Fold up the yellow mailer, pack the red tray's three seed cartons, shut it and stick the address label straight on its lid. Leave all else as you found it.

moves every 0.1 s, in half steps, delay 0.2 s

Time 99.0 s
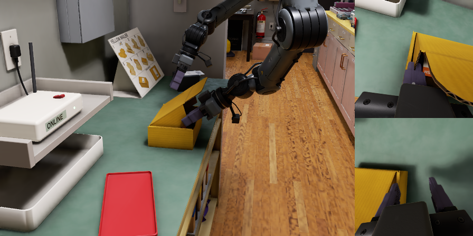C521 R496610613463591479493519598060e582517665 L507618541421560515516497599002e571532472

R465518385481476459500
R471518384487482470500
R475520383494490483500
R474524381
R484532387
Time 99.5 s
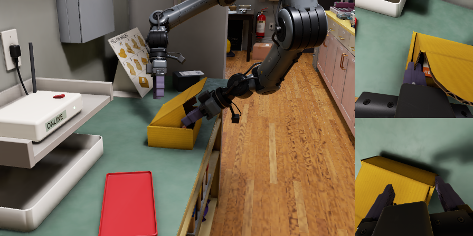C521 R484614588504592460483540590084e545520640 L507618541421560515516497599002e571532472

R492534406 L500502500500500500518
R503524446500500502500
R509512484
R511506504503500503500 L500500500498504498500
R504502501503500505500 L502500498496506499500
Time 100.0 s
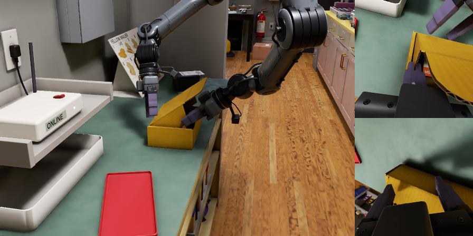C521 R480621561506591459482541589084e533517615 L507618541421560515516497599002e571532472

L505498495496504501500
L515492495496502501500
R502504502502500500500 L541474493
L566456494
L574446502500500498500
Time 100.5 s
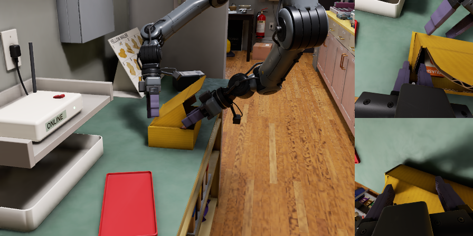C521 R481621561504592460481540590084e536519618 L508617540422560515519501598020e571532470

L566438512499500494540e531488481
L560434520497500486540
L551434528498500480540
L528436543497498478540e546492525
L503440559495498478540e559496557
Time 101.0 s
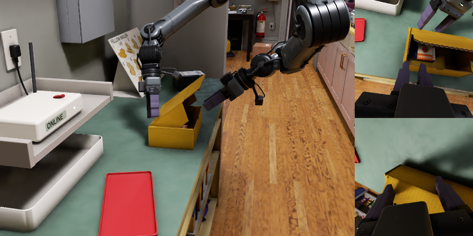C521 R481621561505592461481540590084e536519617 L526602542425565515520501598020e581528464

L482446567496500482540e551502577
L472456561497500488533e543502583
L481476535499500494500e526498554
L494492511
L500500500
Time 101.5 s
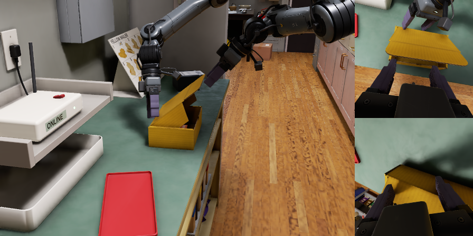C521 R481621561505592461481540590084e536519617 L526586557438578512519500598076e594527479

hold
L498500500500498500500
R506502501500498498500 L483500506499496496500
R510500500497496497500 L472502510
R506500501499498496500 L479510509500498500500
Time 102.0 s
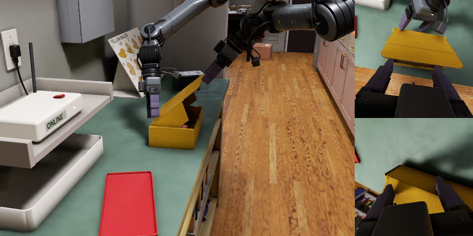C521 R481621561505592461481539590084e536519617 L525585558439578512519500598080e595527482

L496520501501498506500
L507530496503500516500
R508504498500498502500 L515538495505502522500
L516544497506502525500
R510504500502498500500 L512548499506502527500
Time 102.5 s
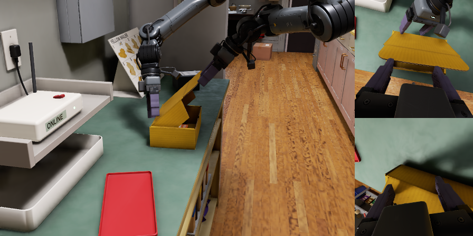C521 R482621561507591460482541589084e535518617 L523588560435575510516501599080e594528484

L502554500506502527500
L492556502507502523500
L478556505505502515500
R518502496499498496500 L466554505
R518506496502498498500 L460546507503502503500
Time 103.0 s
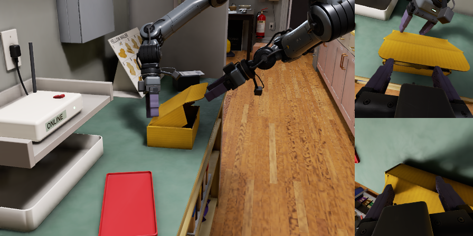C521 R480621561504592461480539590085e535519618 L527600559419557513516501599080e593528485

L464540506
R515510501 L469528507501502494500
R513510501504498499500 L473518506497502488500
L475512506497502484500e475508489
R511512502506498501500 L478510505498502482500
